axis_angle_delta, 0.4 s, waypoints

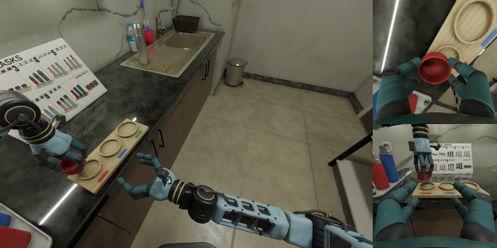R 340 153 937, 43 90 0, 90 -43 0, 69, tips 19 -42 131, 19 43 132, -19 42 131, -19 -43 132. L 378 357 932, -1 1 -100, 9 -100 -1, 47, tips 19 31 130, 19 -32 131, -19 -32 131, -19 33 131. Base. Camera 132 -1 1366, 68 -2 -74, -3 -100 0

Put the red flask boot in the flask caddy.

right position: -0.1 0.0 0.0; rotation: 0.23 -0.75 0.62 0.1; gripper: 6.9; thumb: 0.0 0.0 0.0; index: 0.0 0.0 0.0; middle: 0.0 0.1 0.0; ring: 0.0 0.0 0.0
left position: 0.8 -3.0 -1.4; rotation: -0.80 -0.60 0.00 0.7; gripper: 3.3; thumb: 0.0 -1.0 -0.2; index: 0.0 1.7 -0.4; middle: 0.0 1.7 -0.4; ring: 0.0 -1.6 -0.3
base: 0.0 0.0 0.0
